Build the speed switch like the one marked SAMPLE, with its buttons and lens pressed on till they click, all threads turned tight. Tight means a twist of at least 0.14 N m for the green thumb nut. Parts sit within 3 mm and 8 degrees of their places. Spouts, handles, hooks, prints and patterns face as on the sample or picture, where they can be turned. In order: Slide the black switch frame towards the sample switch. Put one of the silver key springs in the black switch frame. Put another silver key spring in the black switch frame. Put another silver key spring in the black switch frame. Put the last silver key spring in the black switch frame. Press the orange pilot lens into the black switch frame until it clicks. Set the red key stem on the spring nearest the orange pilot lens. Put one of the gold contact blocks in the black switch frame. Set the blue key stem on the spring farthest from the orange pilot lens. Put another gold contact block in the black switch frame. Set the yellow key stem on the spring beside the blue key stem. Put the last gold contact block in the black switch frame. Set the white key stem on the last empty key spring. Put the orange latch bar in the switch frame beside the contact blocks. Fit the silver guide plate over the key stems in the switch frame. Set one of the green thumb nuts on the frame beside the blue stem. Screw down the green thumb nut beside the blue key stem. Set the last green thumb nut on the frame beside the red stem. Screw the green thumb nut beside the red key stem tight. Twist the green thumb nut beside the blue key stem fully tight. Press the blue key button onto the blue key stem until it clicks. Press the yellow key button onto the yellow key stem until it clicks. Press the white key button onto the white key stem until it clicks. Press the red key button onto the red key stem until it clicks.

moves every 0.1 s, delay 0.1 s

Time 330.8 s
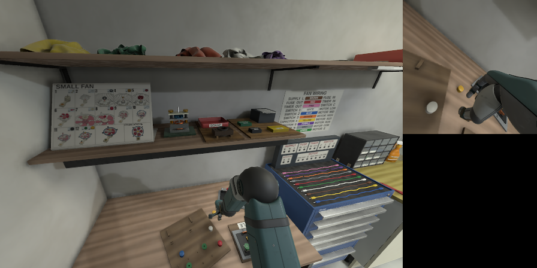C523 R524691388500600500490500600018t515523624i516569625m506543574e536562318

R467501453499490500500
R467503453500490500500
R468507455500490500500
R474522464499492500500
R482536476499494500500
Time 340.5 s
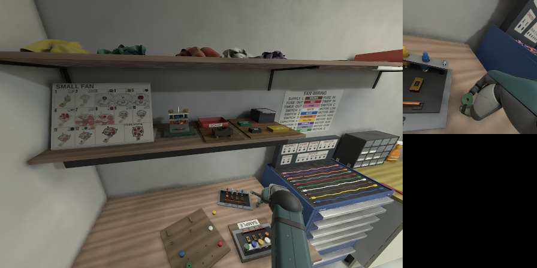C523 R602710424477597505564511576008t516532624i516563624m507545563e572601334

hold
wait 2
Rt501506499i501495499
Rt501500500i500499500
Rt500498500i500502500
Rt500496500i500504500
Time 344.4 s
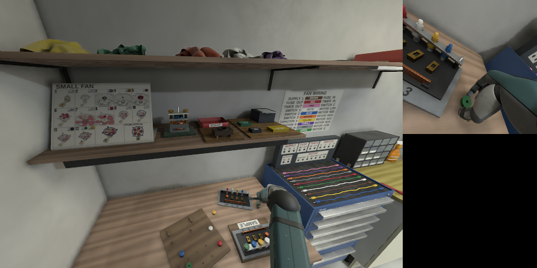C523 R602710425500600500537500593017t515525624i516570625m507544574e571600335

Rt499503500i499498500
Rt499503500i499497500
Rt500501500i500500501
Rt501503499i501498499
Rt501506498i501494498m500500497
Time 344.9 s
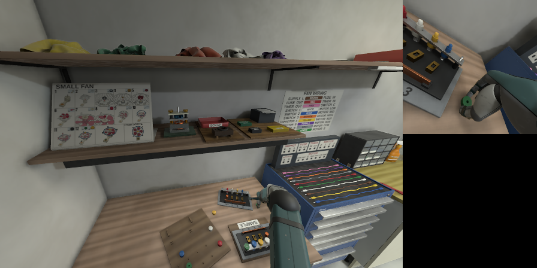C523 R602710425500600500537500593013t515528624i515568626m507544574e571600335

Rt501504499i501495499
R500495500t500505499m500500497
R500485500i500495499m500500497
R497474504500499500500m500500497
R492465512500498500500m500500497
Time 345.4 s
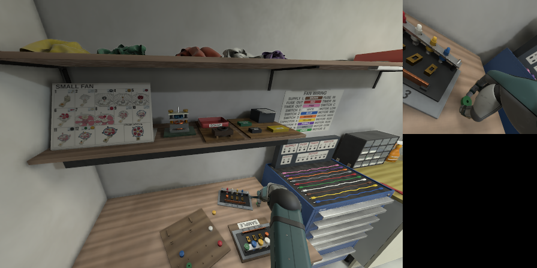C523 R602706425500600500536500593011t515529624i516567625m507544570e571598334

R485462521500497500500t501505499m500500497
R479465530500495500500m500500497
R476474534500495500500
R475484535501495500500
R480497527501496500500
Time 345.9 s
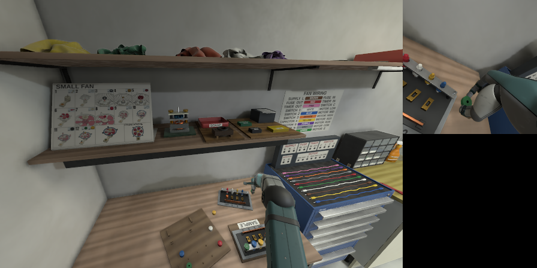C523 R592689440500600500529500596011t515529624i515567625m507544565e565595335

R490509514
R497513504t500506499i501494499m500501499
R499509501
R499504500m500501499
Rm500500499
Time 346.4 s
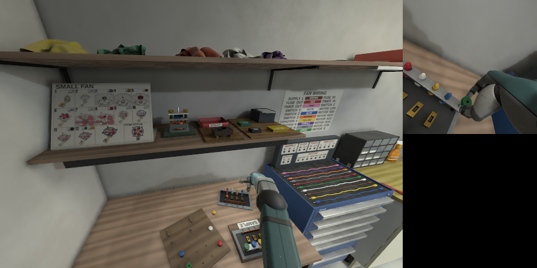C523 R588693445500600501527499596012t515529624i515567625m507545564e563604338

R500500500
hold
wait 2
R499504500
R498509500500499500500
R499511500
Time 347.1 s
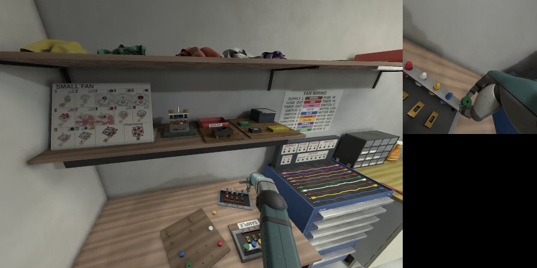C523 R588694445500600501527499596012t515529624i515567625m507545564e563604339

R500511500
hold
R500502500
hold
R500501500500500500500i501496499m500500501
Rt500504499i500497499
Rt500501500i500499500m500500501
Rt500499500i500501500m500500499
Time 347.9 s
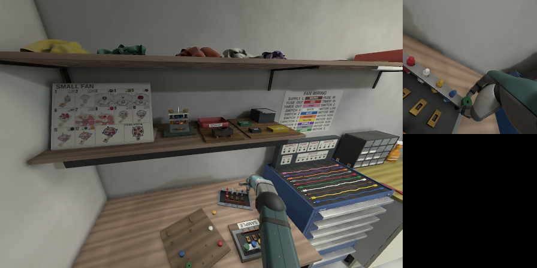C523 R588697445500600501526499597012t515529624i515567625m507545565e563607339

Rt500497500i500503500m500500499
Rt500497500i500503500
hold
Rt500497500m500499504
Rt500497500m500500506
Rm500500506
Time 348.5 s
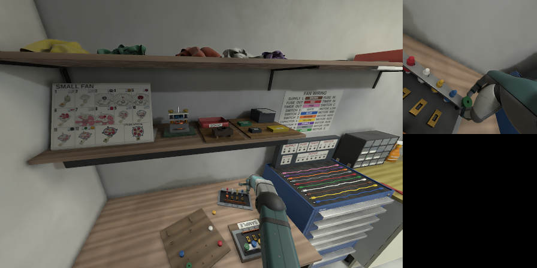C523 R588698445500600501526499597017t515525624i515570625m507544566e563607339

Rm499500506
Ri500501500m499499505
Rm500500502
Rm500500502
hold
R500498500496500501500
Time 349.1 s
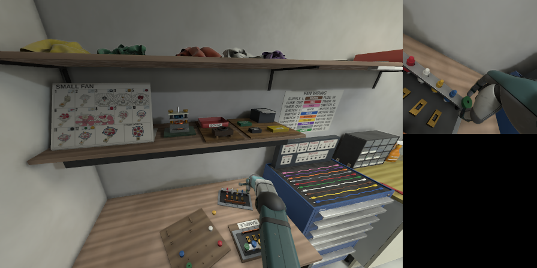C523 R588698445500600501526499597019t515523624i515571625m506543573e563607339

R500497500492500502500
R501496500490500503500
R502496499491500502500
R506498494495501501500
R510499488498502501500
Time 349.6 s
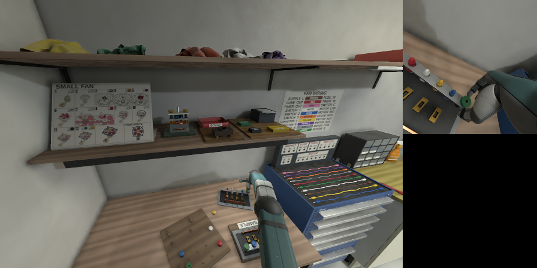C523 R588696445497599488526512596019t515523624i515571625m506543574e563616340

R508499484500502500500
R503500481i500497500
R495500482
R488500487500499500500i500496500
R484500494500498500500
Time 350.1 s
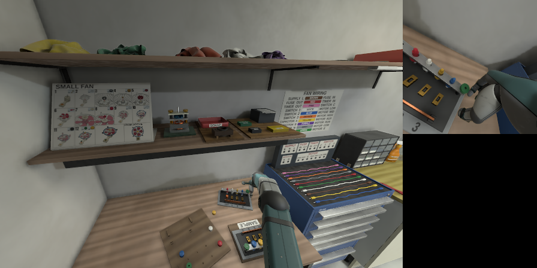C523 R590696437496599487528513595020t515523624i515572625m506543574e564603338

R482500501499497500500i500498500
R484500510
R490501515500498500500i500501500
R498500517500499500500
R505500517i500503500
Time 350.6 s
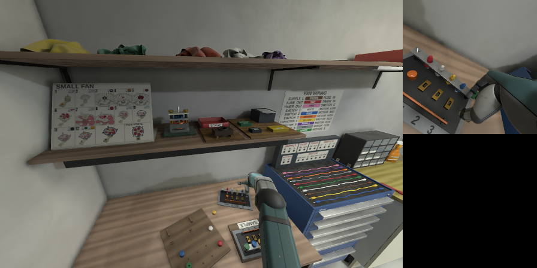C523 R583696438497599487524514596018t515523624i515567625m506543574e561603339

R512500513500501500500i499505501
R517501507500502500500
R519501498500503500500i499503500
R517501490501503500500i499500500
R511500485501502500500
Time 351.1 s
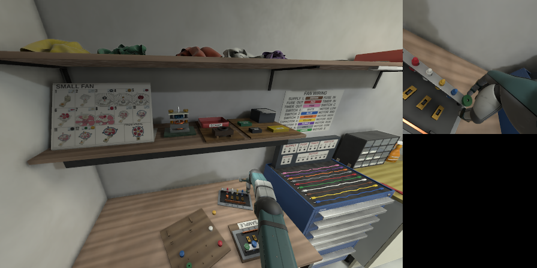C523 R588696443496599486526514595021t515523624i515574626m506543574e563615340

R503499482500501500500i499497500
R495500483i500496499
R489500486500499500500i500495499
R484500494500498500500i501496499
R482500501499497500500i501497500
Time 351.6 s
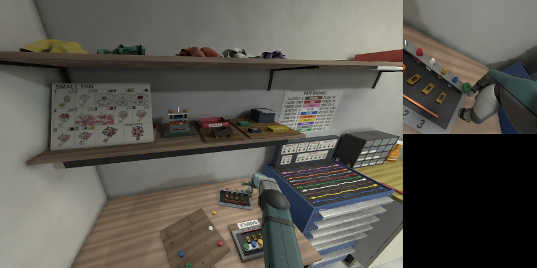C523 R589696435496599487528513595020t515523624i514572625m506543574e564601337

R485500510499497500500
R490500515
R498500517i500501500
R505500517
R512500513500501500500i499504501
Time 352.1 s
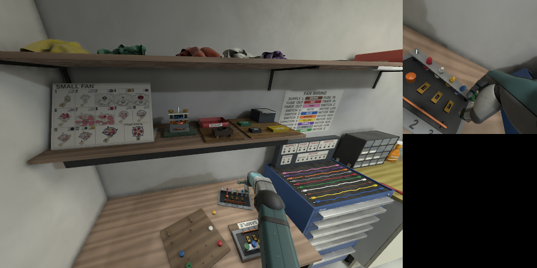C523 R583696440496599486524514596017t515523624i516567625m506543574e561606339

R517501507501502500500i499504501
R519501498501503500500i499503501
R518501490500503500500
R511500484i499499499
R503500482500501500500i499497499
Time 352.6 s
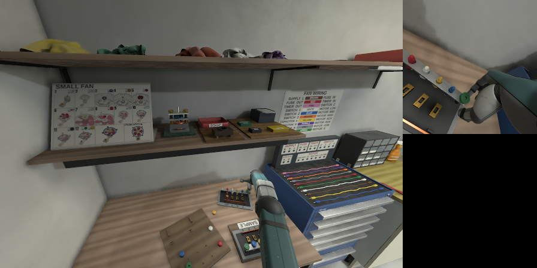C523 R590696442496599487527514595021t515523624i515574626m506543574e564613340

R495500483i500496499
R489500486500499500500
R484500493500498500500i501496499
R482500501499497500500
R485500510499497500500i501499500
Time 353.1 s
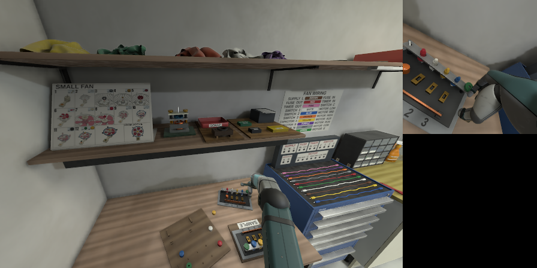C523 R587696435496599487527513595019t515523624i515570625m506543574e563600338

R490501515500498500500
R498500517i500501501
R504500517i499503501
R510500513500501500500i499504501
R514501507500502500500i499504501
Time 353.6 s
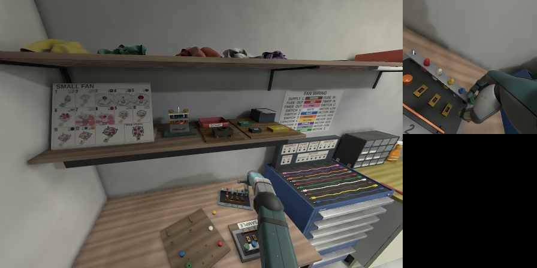C523 R583696442497599486524514596018t515523624i516568625m506543574e562610340

R512501502
R507500500i499501500
R503500500i499499499
hold
hold
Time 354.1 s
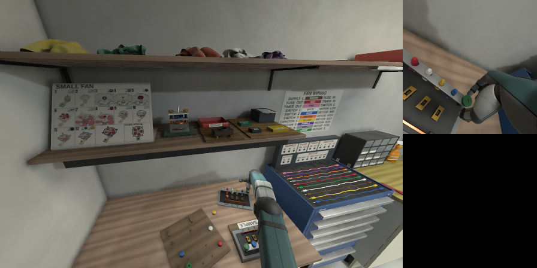C523 R587697444496599486526514596020t515523624i515573626m506543574e563616340

Ri500498500
hold
Ri500497500
hold
hold
Ri500497499
hold
Ri500496499
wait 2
R507499494500501500500
R512499489500502500500
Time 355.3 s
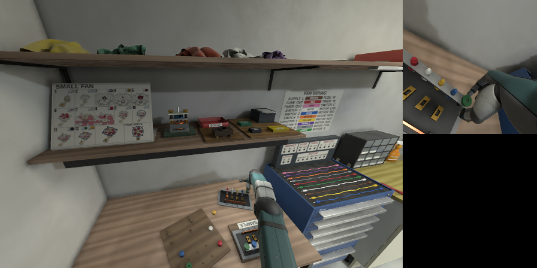C523 R587697444496599487526514596020t515523624i515572625m506543574e563616340

R510500484500502500500
R502500482i501494500
R494499483i501495500
R488500486
R485500494500498500500i500499500
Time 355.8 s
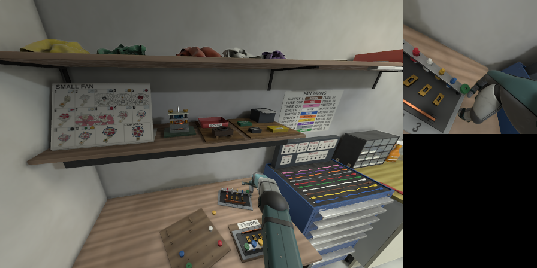C523 R590697437496599487528513595018t515523624i515569625m506543574e564603338

R483500501499497500500i500501500
R486500509499497500500i500503500
R491500514
R498500517
R504500517i499503500
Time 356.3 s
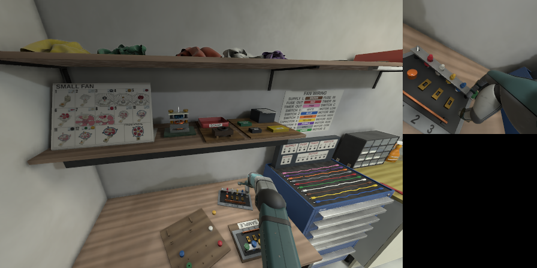C523 R583697438497599486524514596018t515523624i516568625m506543574e561604339

R510500512501501500500i498504501
R514500507501502500500i498504501
R512501502
R508501500i499500500
hold
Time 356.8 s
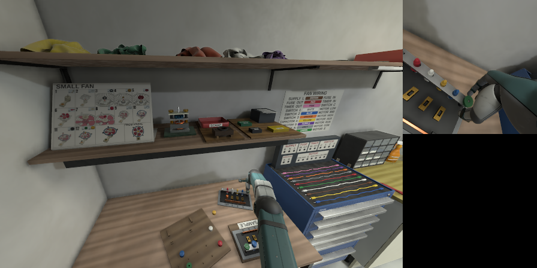C523 R587697444496599487526514596021t515523624i515573626m506543574e563615340

Ri500498499
hold
Ri500497499
hold
Ri500497500
Ri500496500
hold
R502500499i501495499
R508500495500501500500
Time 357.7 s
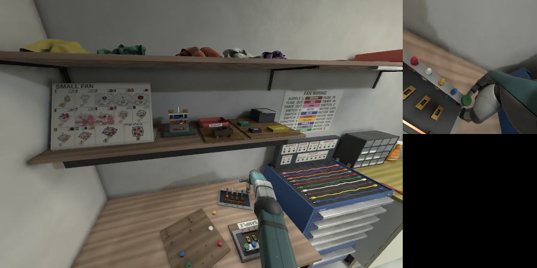C523 R587697444497599487526514596020t515523624i515573626m506543574e563615340

R513501491500502500500i501495499
R510500485500502500500
R502499481i500495499
R493499482i500496500
R487500487499499500500
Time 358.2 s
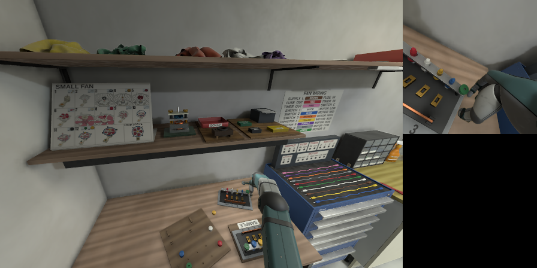C523 R591697437496599487528513595019t515523624i515569625m506543574e565606338

R484500495499498500500i500500501
R483500502500497500500i500502500
R486500509i500503500
R490500514500498500500
R498500517
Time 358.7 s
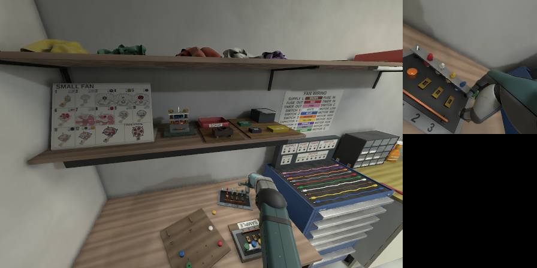C523 R583697437497599487525514596018t515523624i516569625m506543574e562601338

R505500517500500500500i499503500
R511500512500502500500i499504501
R514500506
R512500502
R507501500500501500500i499499500
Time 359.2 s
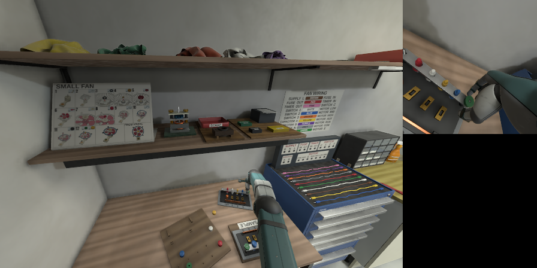C523 R586697444497599486525514596021t515523624i515574626m506543574e563614340

R503501500i499498499
hold
Ri499497499
hold
Ri500497500
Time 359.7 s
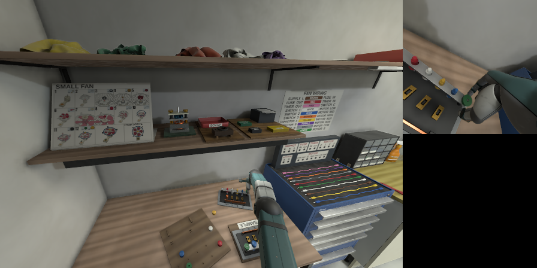C523 R587697444496599486526514596020t515523624i514573625m506543574e563616340

Ri500496500
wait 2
R508500495500502500500i501495499
R515499491500503500500
R512500485
R503500481500501500500i500495499
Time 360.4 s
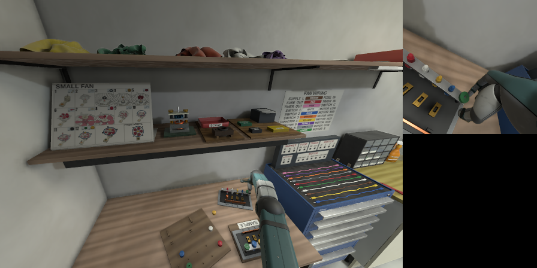C523 R591697442496599487528514595020t515523624i515572625m506543574e565614339

R494499480500500500500i500497500
R487499484500499500500i500501500
R483500494500498500500
R482500503499497500500i500503500
R485501510499497500500
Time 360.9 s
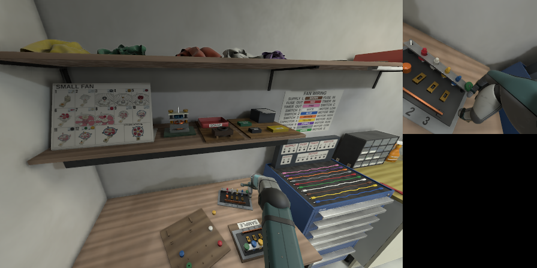C523 R587697435496599487527513595019t515523624i515569625m506543574e563600337

R490501515500498500500
R498500518
R505500518i499503501
R511500513500501500500
R514500506500502500500i499505501
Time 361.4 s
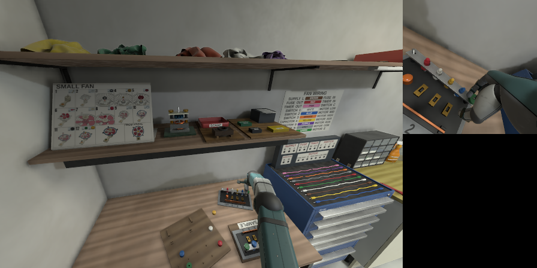C523 R583697442497599486524514596018t515523624i516568624m506543574e562610340

R513500502
R511500501i497507501
R510500500i497506501
hold
hold
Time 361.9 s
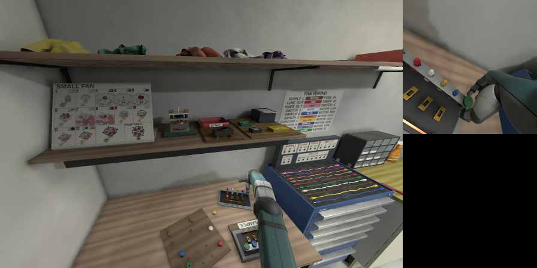C523 R587697444497599486525514596021t515523624i515574626m506543574e563616340

R500500499
Ri499499500
R499500500i499498500
Ri500497499
Ri500496499
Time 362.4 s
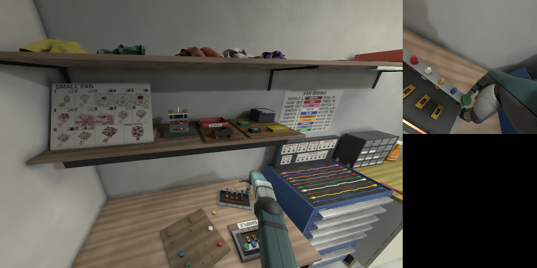C523 R587697444496599486526514596021t515523624i514575626m506543574e563616340

R501500500i501496499
R501500500500497498500i501495499
R500500500500493496500
R498500500501489493500i501495499
R497500500501486491500
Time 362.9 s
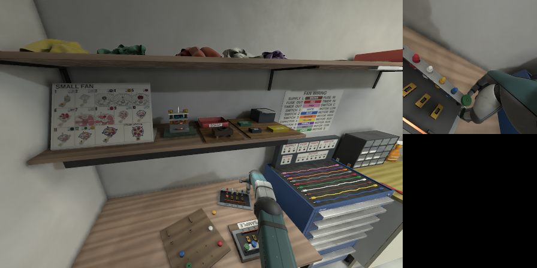C523 R588697444500599486521513597020t515523624i514573625m506543574e563616340

R497500500502485491500i501496500
R498501501502485490500
R498501500503486490500
R497501500503487491500i500497500
R497501500503488491500i500498500
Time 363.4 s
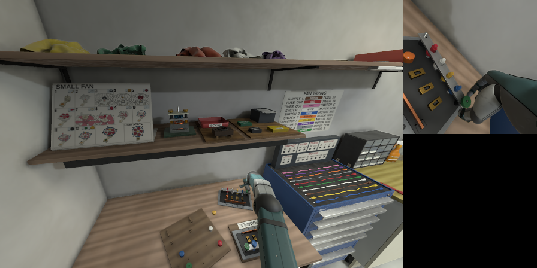C523 R587698444520598493496508600019t515523624i515570625m506543574e562610340

R498502500504488491500
R499501499504490491500i500499500
R499502499504491492500i500501500
R499501500505491492500i499502500
R499502500505492492500
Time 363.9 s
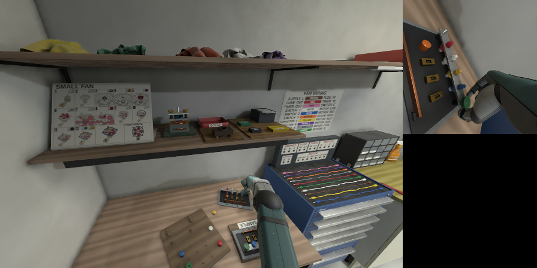C523 R587698445536593505477503597018t515523624i515569625m506543574e560605339

R499501499504494494500i500501500
R499500500503497496500
R500500500501498498500
R500501500
R500501500500500500500
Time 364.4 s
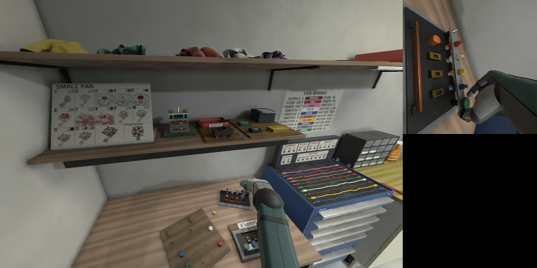C523 R587698445544588515468500595019t515523624i515570625m506543574e560602339

hold
hold
R501500499
Rt500505500i499495500
R501499499
Rt500505500i500495500
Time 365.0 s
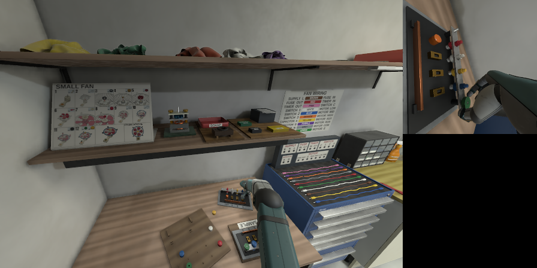C523 R587699445545588515468500595018t515524624i515570625m506543574e560602339

Rt500504500i500499500
Rt500504500
Rt500507498i501490497m500500499
Rt502514496i503482495m500500497
Rt502521493i504476492
R500500500500501501500t502520493m500500497
R501500500499503503500t501521493m500500497
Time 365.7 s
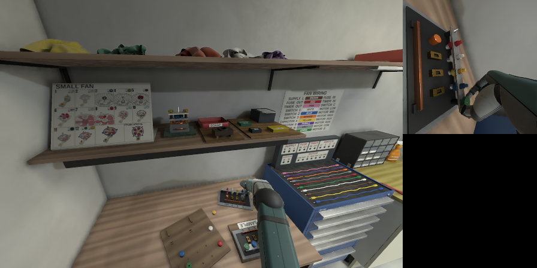C523 R587698445544588515468500595010t516530624i516565625m506543571e560602339

R502501501498505505500t501518494i502481494m500500497
R502501501498508507500t502515495i502484495m500500497
R503500501498510509500t502518494i502482494m500500497
R503500501498512511500t503520494i503479493m500500497
R502500501498513511500t503521493i503478492m500500497
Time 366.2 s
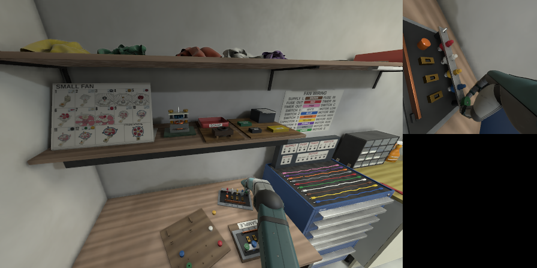C523 R588699445534594507481500598010t515529624i515564625m506544567e560604339

R502500500499513511500m500500497
R503500500499513511500t505521493m500501498
R503500500500514511500
R504500500500514510500
R504500499500512508500
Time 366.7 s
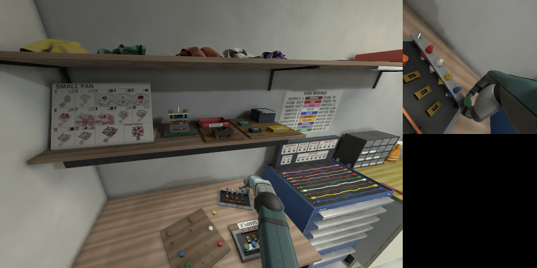C523 R588698445515599499506500600009t512530624i515563625m506544563e562607339

R503500499501509506500
R502500499501505503500t508521493i503480493m500501499
R502500499500502501500
hold
Rt510521493
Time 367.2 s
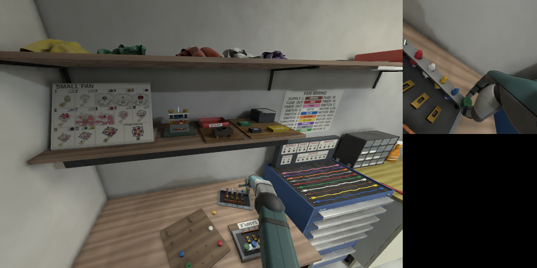C523 R588699445507600499517500599010t511530624i515563625m506545563e562608339

hold
R502501499500503502500
R503501499501507505500
R503500498502511507500
R504501498502513509500
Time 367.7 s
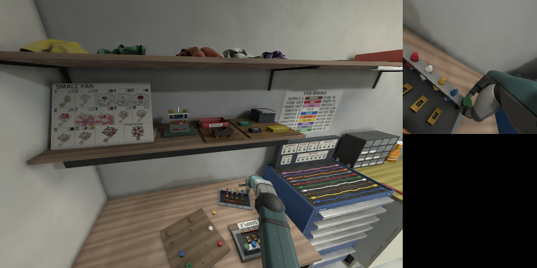C523 R588699445502600500523500597010t512530624i515564625m506545563e563608339

R504501498503514510500
R503501498503514509500
R503501498503511508500t510521493
R503501498502508505500
R502501498501505503500
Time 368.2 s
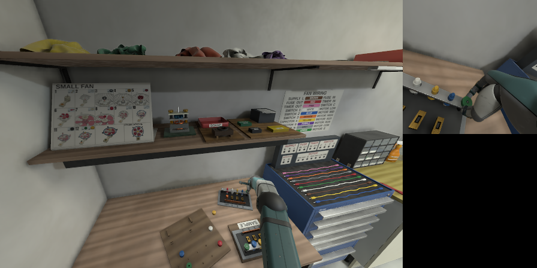C523 R588698445487599506545500589010t512530624i515564625m506545563e564607339

hold
Rt511521493i503480493
R501501498500500500500
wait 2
R502501498501504503500
R502501498503509506500t512521492
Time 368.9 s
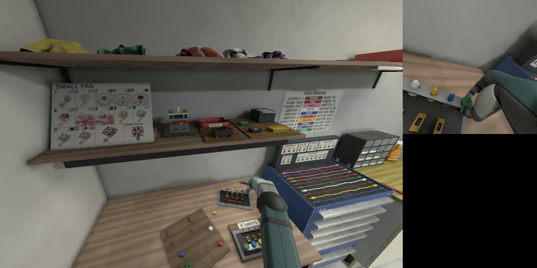C523 R588699445486599508547500588010t512530624i515564625m506545563e564606339

R503501497505512508500
R503501497507514509500
R503501497506512508500
R502501497505509506500
R502501498503506504500
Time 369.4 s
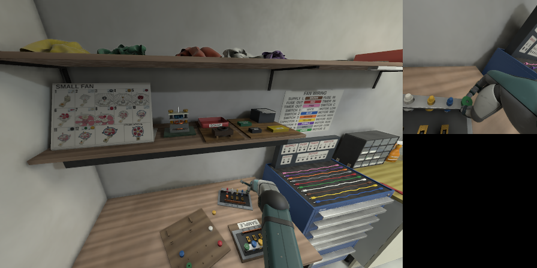C523 R588699445476595521563500577010t513530623i515564625m506545563e564603338

R502501498
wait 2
R502500498t506511497i501490497
Rt499500500i500499500
Rt500498500i500502500
R502498499t501496500i500504500
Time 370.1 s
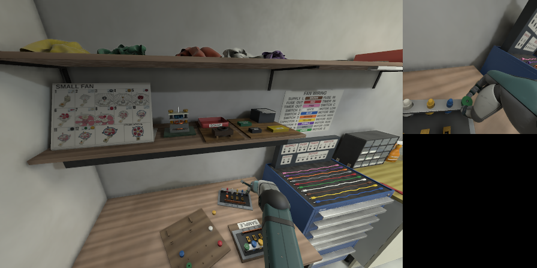C523 R588699445473593524567500574011t512530623i515565625m506545563e564602338

R501488499t502494500i500505499m500499503
R499476497499499500500t502494501m500499506
R488472487499497499500t502496501i500502500
R476476476499495498500m500500506
R468486468498494498500m500500505
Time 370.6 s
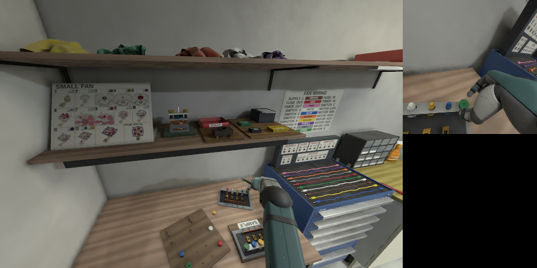C523 R586691442474594523566500575020t514523624i515571625m506544567e563594335

R463498464497492498500m500499504
R461504462497492497500m500499503
R460505462498491497500m500500502
R460505462498491497500
R460505462498491497500
